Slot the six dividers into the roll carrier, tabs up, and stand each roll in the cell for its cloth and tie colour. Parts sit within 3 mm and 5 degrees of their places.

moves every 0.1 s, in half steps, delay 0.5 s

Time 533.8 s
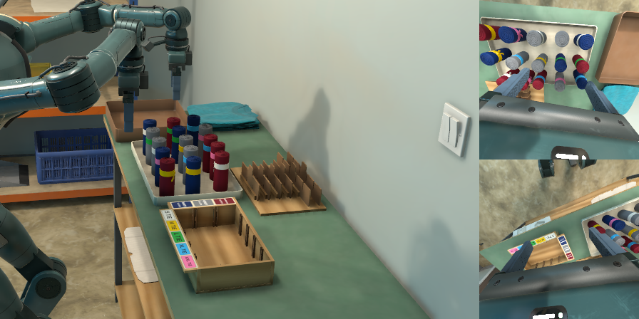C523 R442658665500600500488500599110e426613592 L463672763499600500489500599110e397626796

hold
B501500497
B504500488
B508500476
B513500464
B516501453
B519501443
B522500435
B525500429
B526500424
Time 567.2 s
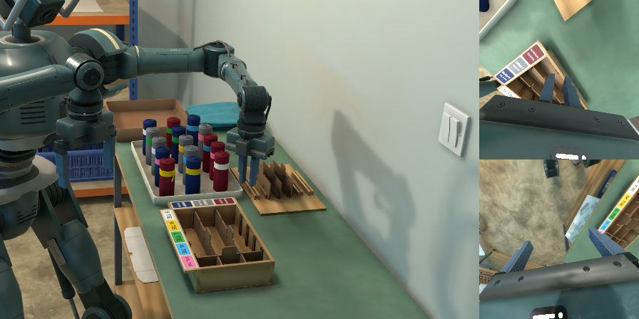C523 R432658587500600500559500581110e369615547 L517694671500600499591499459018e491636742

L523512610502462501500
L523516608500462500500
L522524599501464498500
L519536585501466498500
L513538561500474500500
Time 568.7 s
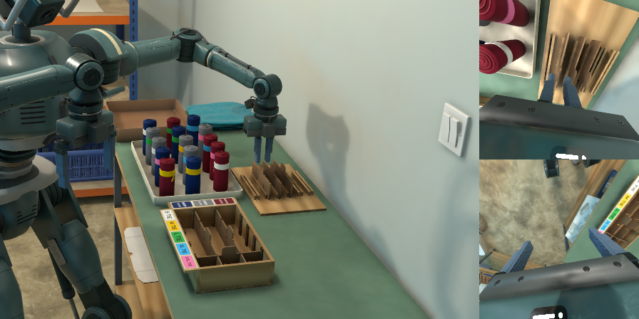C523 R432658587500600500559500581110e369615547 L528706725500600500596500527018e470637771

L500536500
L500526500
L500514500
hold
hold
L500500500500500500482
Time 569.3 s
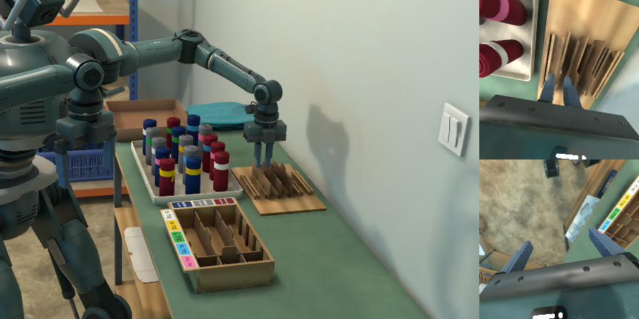C523 R432658587500600500559500581110e369615547 L528711725499600500596501527018e471638769

hold
hold
hold
L500498500
L500482500
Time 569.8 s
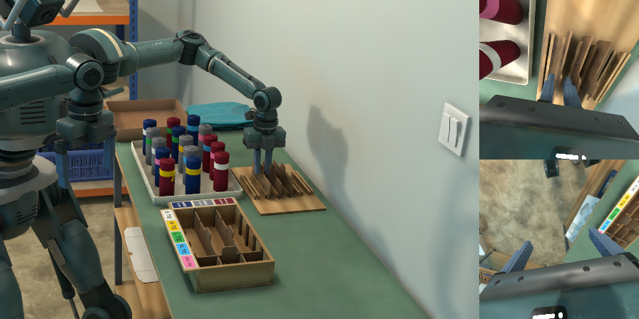C523 R432658587500600500559500581110e369615547 L528714725499600500596501527018e472638769

L498462496500504500500
L493444481500516500500
L487434460502532501500
L483440437503538500500
L479454423503540500500
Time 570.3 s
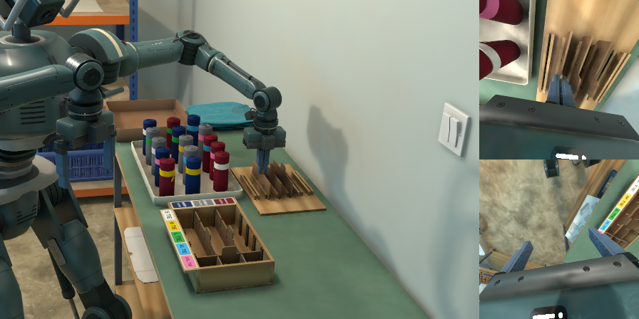C523 R432658587500600500559500581110e369615547 L528714725499600500596501527002e471638769

Re500500500 L477468417503538500500e533492465
L475474412503538500500
L474480411503538500500
L474488411502540501500
L475490410500538500500
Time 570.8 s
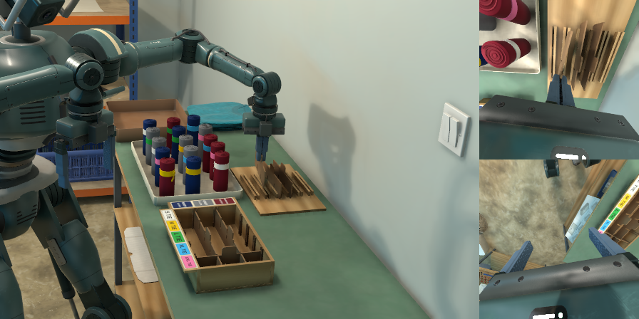C523 R432658587500600500559500581110e369615547 L525699715500600502600500505002e474637767

L475490410500538500500
L475492410501538498500
Re502500501 L475496410501538498500e533492431
L475496410501538498500e530490428
L475496410501538498500e527490423
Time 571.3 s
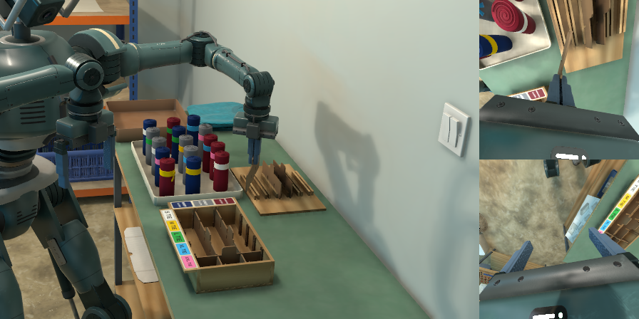C523 R432658587500600500559500581110e369615547 L519694692501600504595501469002e484636754

L474498411501538498500
L475500410500538500500
L474500408500538500500
L474500408500538497500
L475502410500538497500
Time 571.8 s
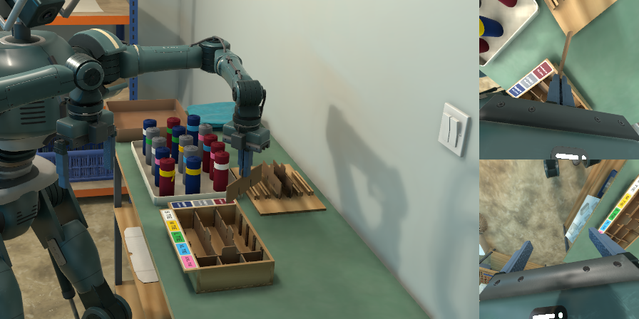C523 R432658587500600500559500581110e369615547 L513692668503600505579500438002e493634736

L477504411500538497500
L477506414500538497500
L479510423500532497500e492498430
L485516450498522499500
L494518479
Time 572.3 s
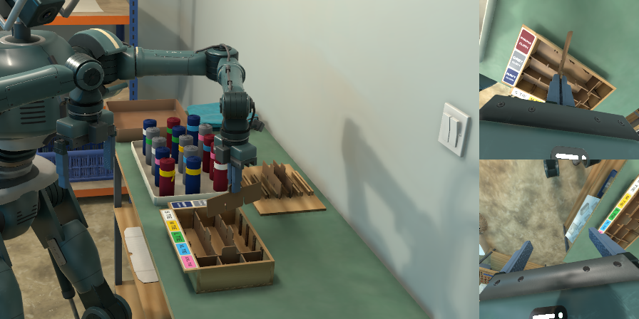C523 R432658587500600500559500581110e369615547 L506692644506600504553501415002e497635714

L500516497500502500500
L500512500
hold
hold
hold
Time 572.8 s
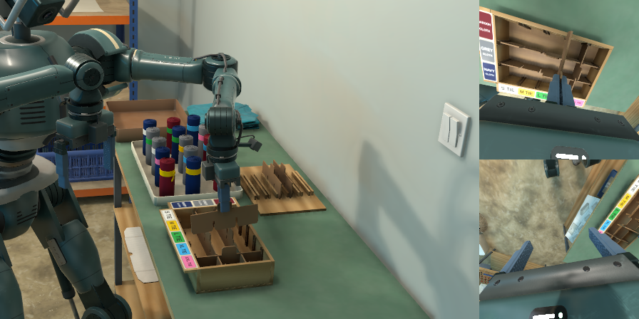C523 R432658587500600500559500581110e369615547 L502695625508600502528500404002e496636699

hold
L500508500
L497516500
L496520499
L494516498499500502500
L496518499499500504500
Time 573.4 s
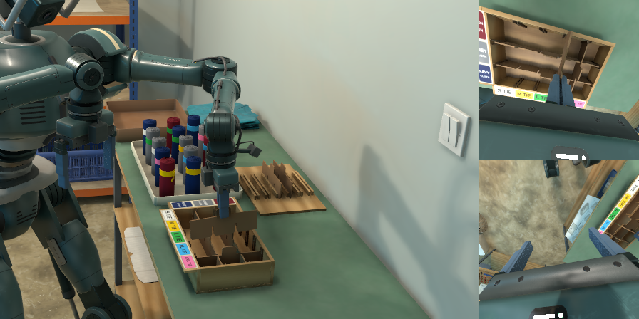C523 R432658587500600500559500581110e369615547 L502697625508600503528500404002e496636699

L502524501499500507500
L504538501498500511500
L504548501495500512500
L504550501
L502542501499500502500
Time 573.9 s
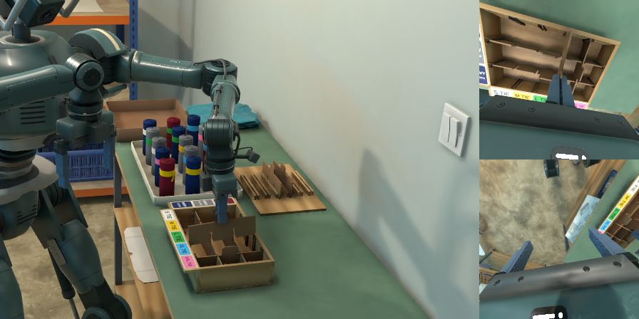C523 R432658587500600500559500581110e369615547 L501702625507600502528500404002e496639698

L500528500
L500518500
hold
L500502500
hold
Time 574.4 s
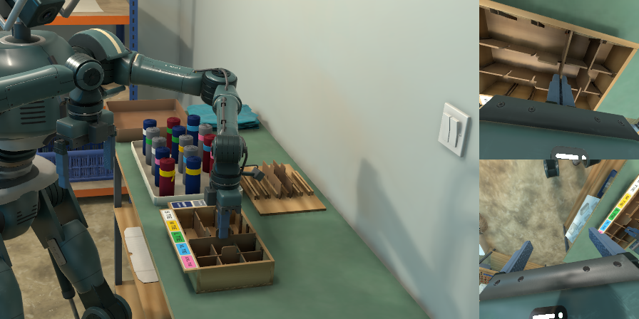C523 R432658587500600500559500581110e369615547 L502713625500600500528500404002e495645699

L500502500
L500502500500500500516
hold
hold
hold
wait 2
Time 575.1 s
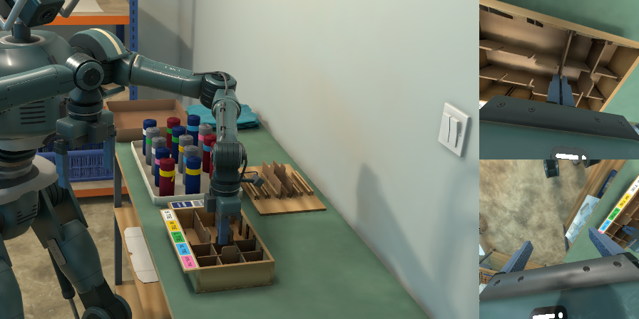C523 R432658587500600500559500581110e369615547 L502715625500600500528500404003e495646699

L500496500
L500480500
L502460501500496500500e503474505
L502434507500482500500
L506420518500470500500
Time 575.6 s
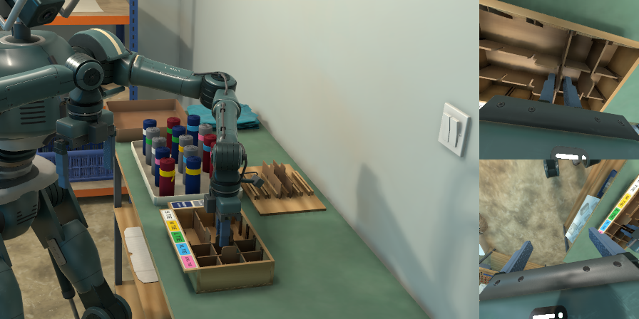C523 R432658587500600500559500581110e369615547 L502715625500600500528500404018e495647699

L514430544500464500500
L526454573502462501500
L532478591502460501500
L534492595500460500500e499492589
L534500595500462500500e493494587
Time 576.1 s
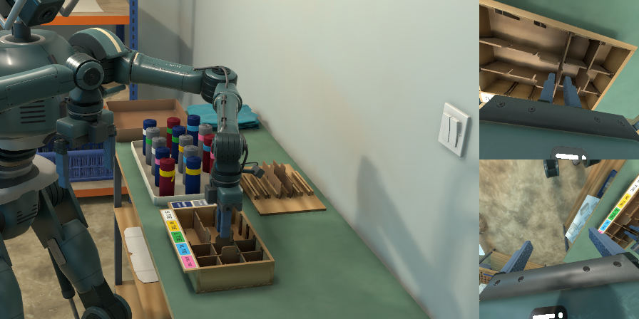C523 R432658587500600500559500581110e369614547 L502705626500600500536500407018e496640701

L534502595500462500500e488496587
L535500597500462500500
L535500597502462501500
L534500595502462501500
L535502597500462500500
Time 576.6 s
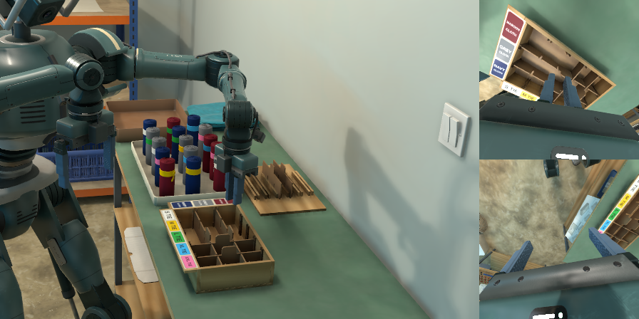C523 R432658587500600500559500581110e369615547 L509696647500600500566500425018e496637723

L534502598500462500500
L532502597500462500500
L534502595500462500500
L535502597500462500500
L535504597500462500500
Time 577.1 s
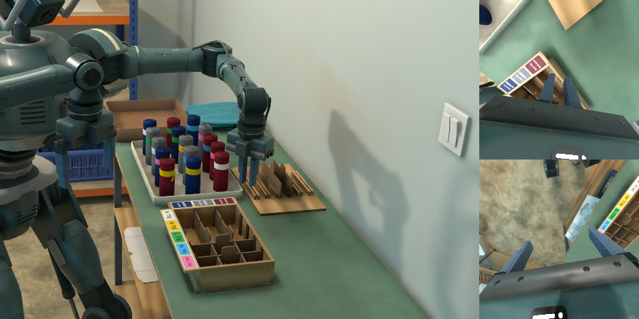C523 R432658587500600500559500581110e369615547 L517696673500600500588500452018e490637744

L534508595502462501500
L534512595502462501500
L534514595500462500500
L530520587501464498500
L525528572501468498500
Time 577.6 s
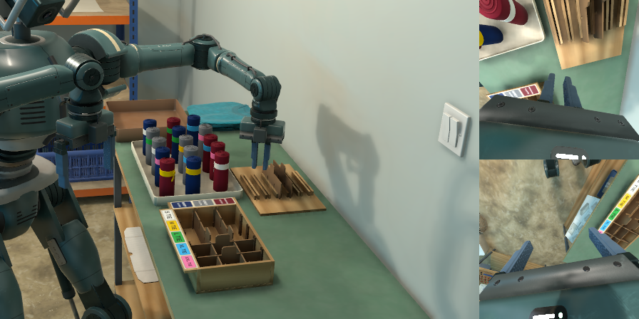C523 R432658587500600500559500581110e369615547 L526697698500600499599500486018e480637760

L514528544500480500500
L507524519500490500500
L502518504
L500512500
hold
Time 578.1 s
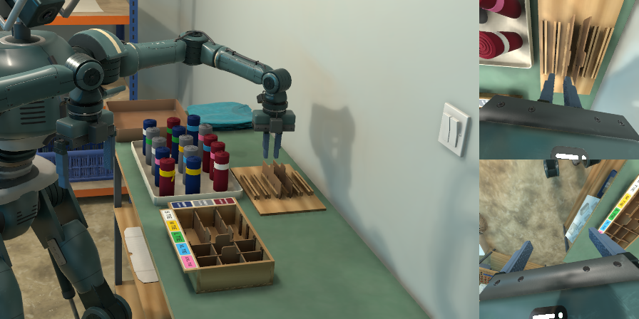C523 R432658587500600500559500581110e369615547 L535702724500600500598500522018e474638767

hold
hold
L502514501
L502528501
L500536503
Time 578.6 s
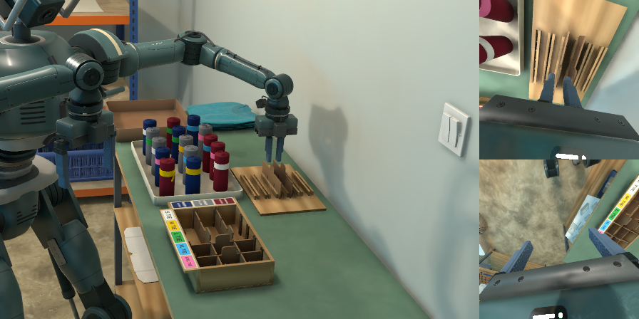C523 R432658587500600500559500581110e369615547 L535706727500600500596500527018e474638767

L500536500
L500526500
L500514500
L500506500
hold
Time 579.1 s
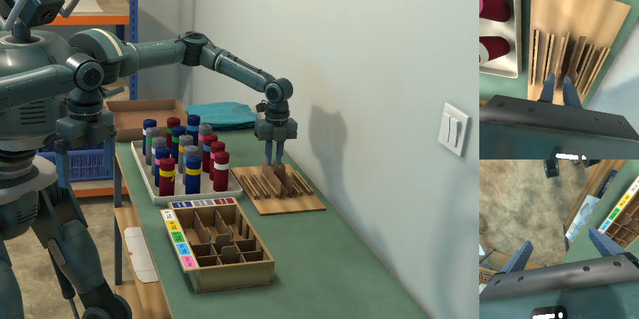C523 R432658587500600500559500581110e369615547 L535711727500600500596500526018e474639767

L500500500
L500498500502500501482
hold
hold
hold
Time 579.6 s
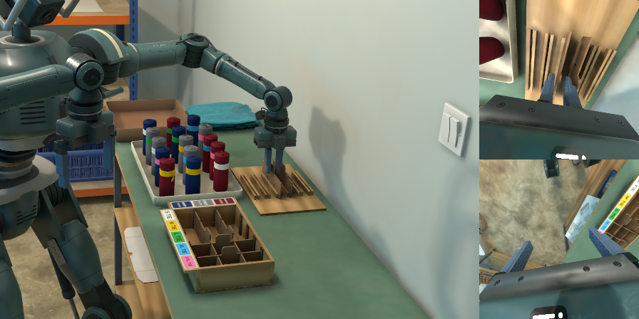C523 R432658587500600500559500581110e369615547 L535714727500600500596500526018e475639766

L500498500
L500482500
L500464497500504500500
L492446482500516500500
L483438464501530498500
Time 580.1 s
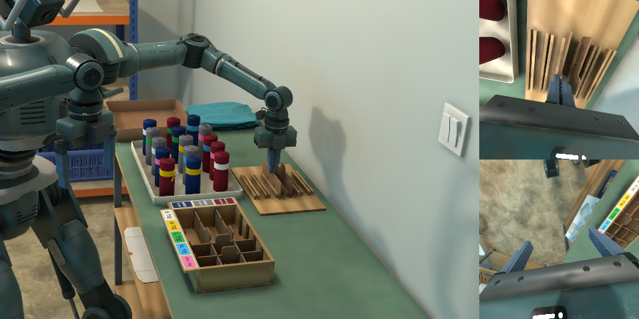C523 R432658587500600500559500581110e369615547 L535714727499600501596501526002e475639766

L474444445503538500500
L470458434503540500500e513492488
Re499496502 L468470424502540501500e518490479
L466480423502538501500
L465484422503538500500
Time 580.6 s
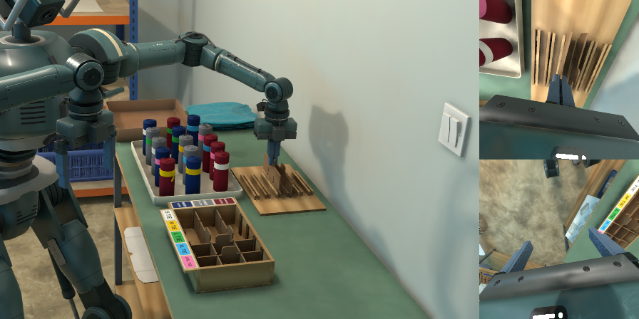C523 R432658587500600500559500581110e369615547 L534704723500600501599500516002e474638767

L463486420501538498500
L463490420500538500500
L466492420502538501500
L465494419503538500500
L465496419501538498500
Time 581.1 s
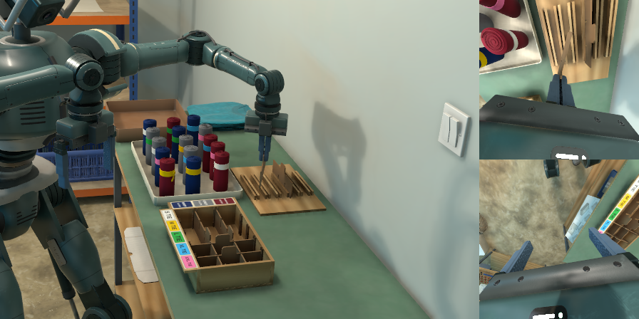C523 R432658587500600500559500581110e369614547 L526696704501600503598500480002e479637761

L463496420501538498500
L466496420501538498500
L466498420500538500500e527496441
L466500420500538500500e524494436
L465500419500538497500e520494435
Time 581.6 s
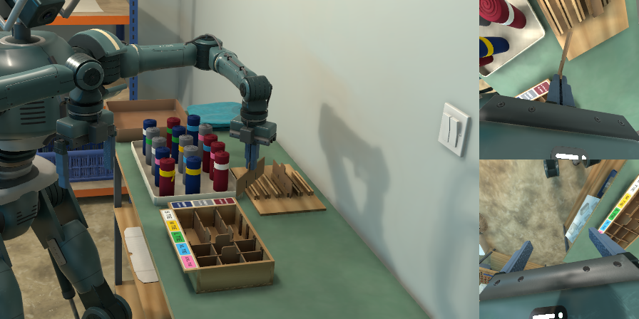C523 R432658587500600500559500581110e369614547 L516694683502600504585500447002e487637750

L463500420500538497500e519500429
L463500420501538498500e515498428
L466500420501538498500
L466502423500536497500
L470504431498532499500
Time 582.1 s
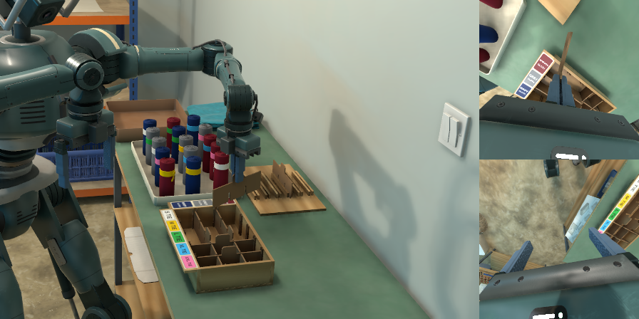C523 R432658587500600500559500581110e369614547 L507694659505600504559500419002e494636733

L481510455500522500500
L491516479500512500500
L498516496
L500510500
hold
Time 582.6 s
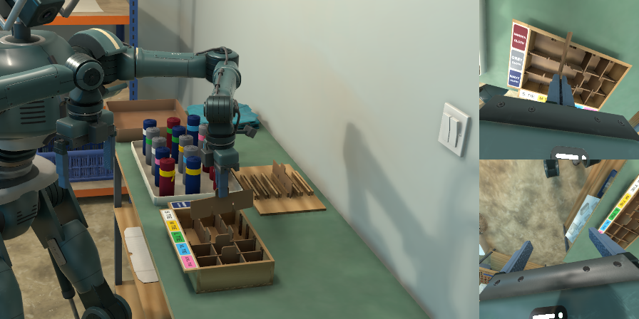C523 R432658587500600500559500581110e369614547 L499694641508600503532500405002e497636715

hold
L500500500
hold
L500502500
L498508499
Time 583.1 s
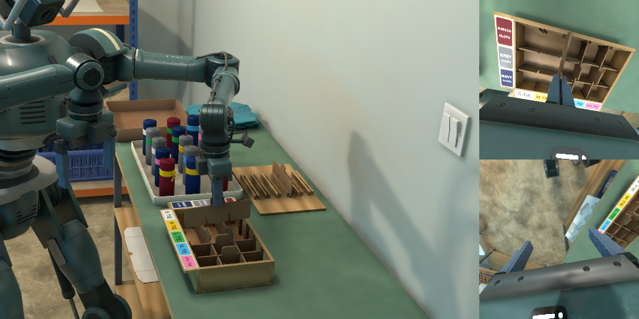C523 R432658587500600500559500581110e369614547 L498697639508600502527500404002e497637712

L498516499
L496518499
L494516498
L496518499499500504500
L502524501499498507500
L504538501498500511500
L504550501498500511500
L503550500498500509500e499518502
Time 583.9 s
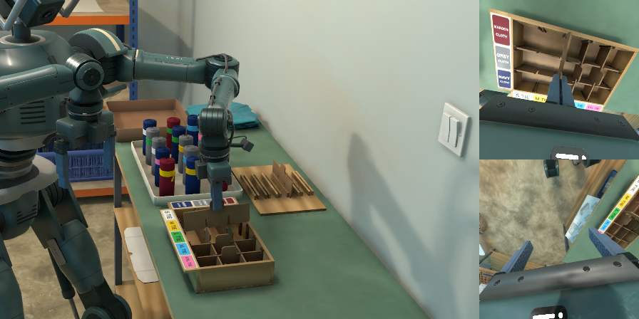C523 R432658587500600500559500581110e369614547 L497700638508600502527500404002e497639711

L503542500
L502528501
L500518500
hold
hold
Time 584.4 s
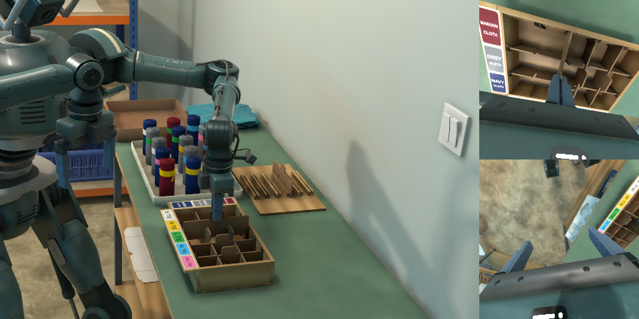C523 R432658587500600500559500581110e369614547 L498711638499600501528501404002e497644712

hold
L500502500500500500516
hold
hold
hold
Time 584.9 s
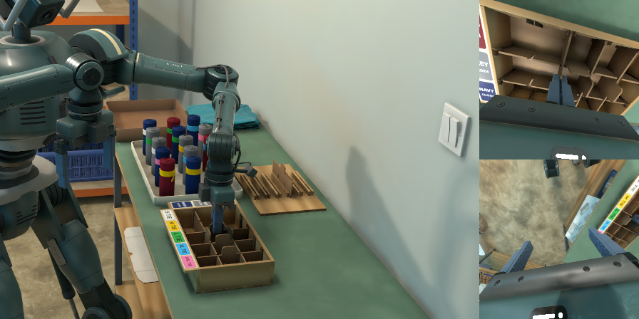C523 R432658587500600500559500581110e369614547 L498715638499600501528501404002e496646712

hold
L500498500
L500488500
L500472500500498500500
L502452504500488500500
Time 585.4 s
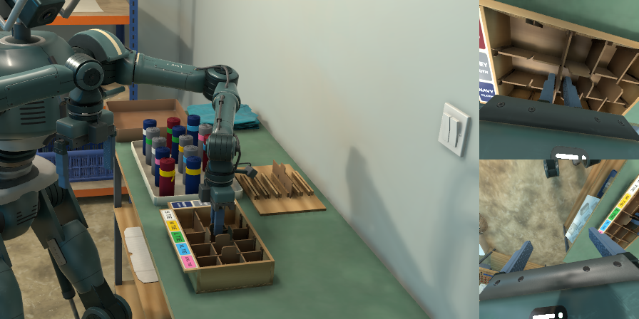C523 R432658587500600500559500581110e369614547 L498715638499600501528501404018e496646712

L506430511500476500500
L516432530500466500500
L530452557500462500500
L539476577500462500500
L544492583500462500500e489488580
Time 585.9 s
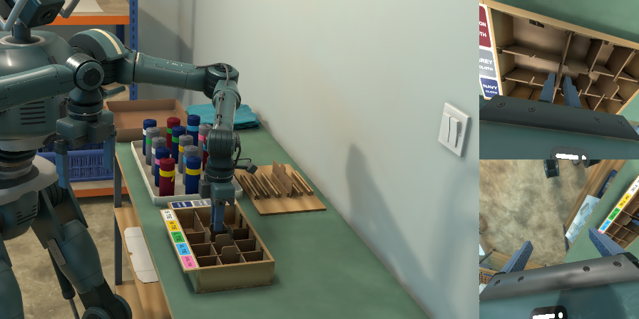C523 R432658587500600500559500581110e369614547 L498710639499600501531501405018e497644713

L543500585500462500500
L543500585500462500500
L543500585500462500500
L546500585500462500500
L544502583500462500500
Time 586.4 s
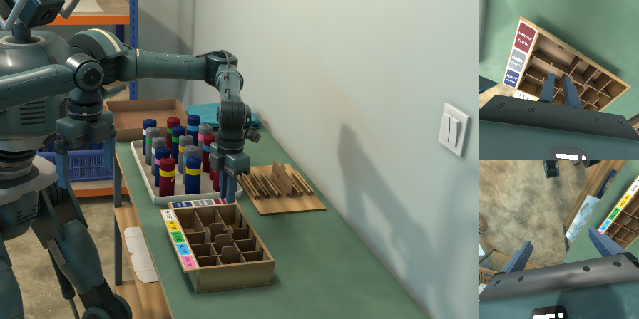C523 R432658587500600500559500581110e369614547 L507699656500600500563500422018e495639728

L543500585500462500500
L543500585500462500500
L543500585500462500500
L543502585502462501500
L544502583502462501500
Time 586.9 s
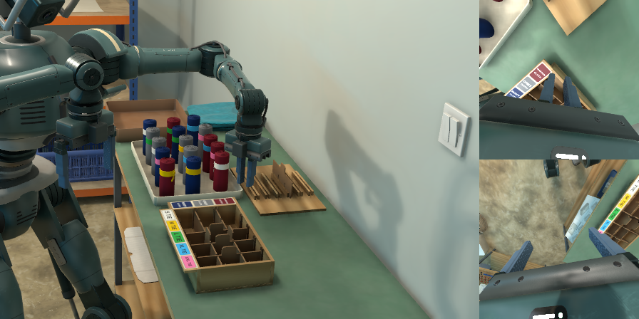C523 R432658587500600500559500581110e369614547 L517699676500600500584500446018e489638746

L544502583500462500500
L543504585501462498500
L544506586501460498500
L544506586500462500500
L541510581500464500500
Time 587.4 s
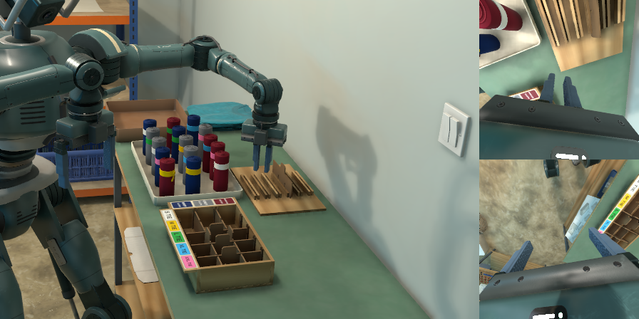C523 R432658587500600500559500581110e369614547 L528699699499600500598501478018e482638758

L539516574501466498500
L529520555501472498500
L516522533500484500500
L505518512500492500500
L502514501
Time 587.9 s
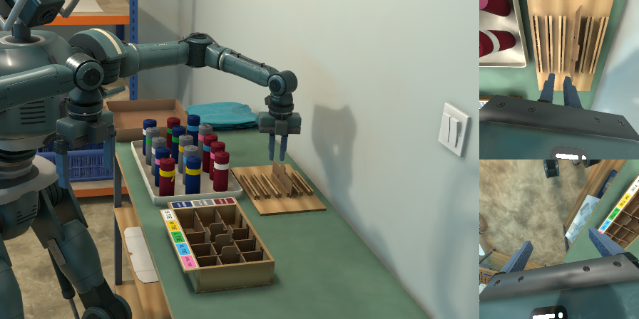C523 R432658587500600500559500581110e369614547 L539701721500600500599500513018e477638763

hold
hold
L500500500
hold
hold
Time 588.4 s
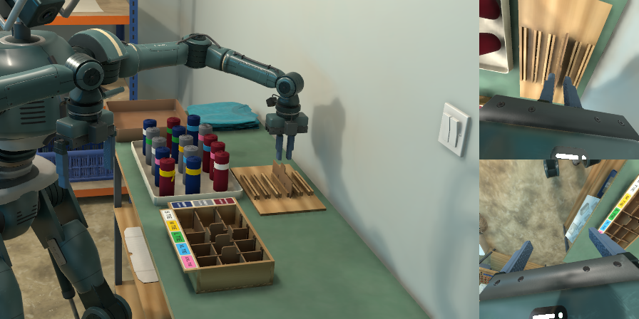C523 R432658587500600500559500581110e369614547 L543706729500600500596500527018e477639763

L500514500e504496498
L501528498e507496495
L501536498
L500536500
L499526502
L500514500
L500506500500502500500
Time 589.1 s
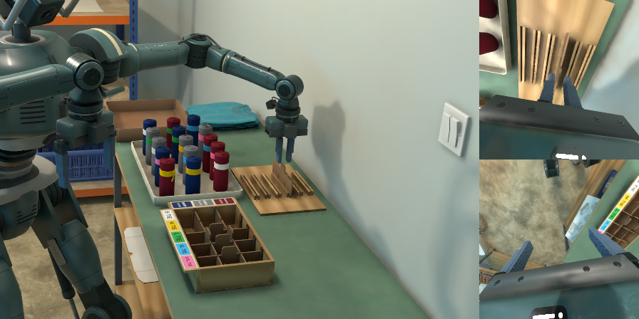C523 R432658587500600500559500581110e369614547 L543710729500600500596500527018e478639763

hold
hold
L500500500500500500482
hold
hold
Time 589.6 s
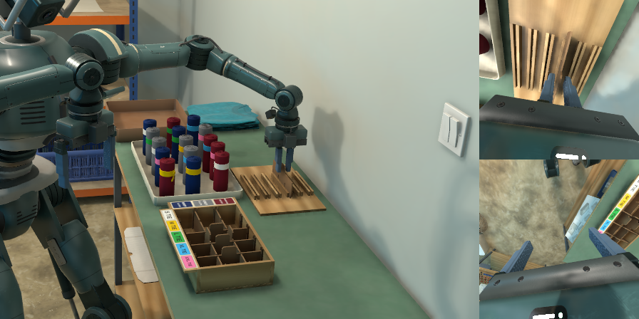C523 R432658587500600500559500581110e369614547 L543714729500600500596500527018e479640762

hold
L500496500
L500482500
L498464496500504500500
L489446485502516501500
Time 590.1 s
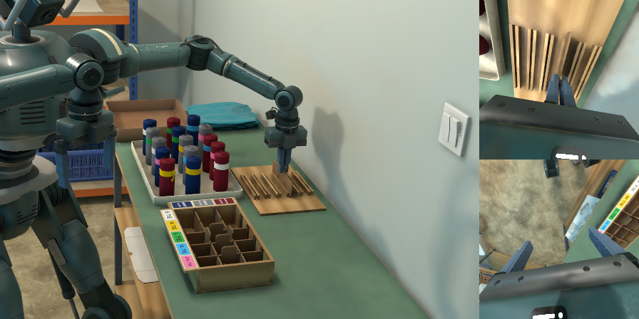C523 R432658587500600500559500581110e369614547 L543714729500600500596500526003e479640762

L478438470502530501500
L468446454503538500500
L463458442503540500500
L459470435502538501500
L456478432502538501500
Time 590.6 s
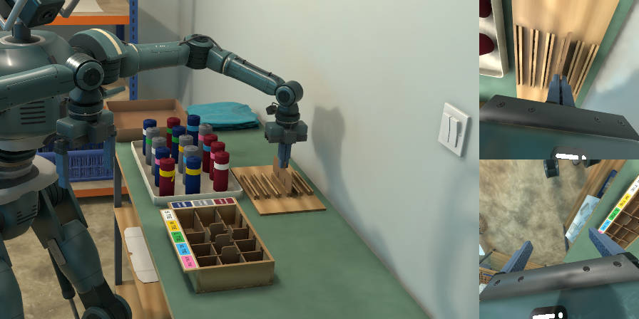C523 R432658587500600500559500581110e369614547 L542708728499600500598500522002e478639763

L454484431501538498500
L454486431501538498500
L454490431502538501500
L455492429502538501500
L454494431503538500500e522496472
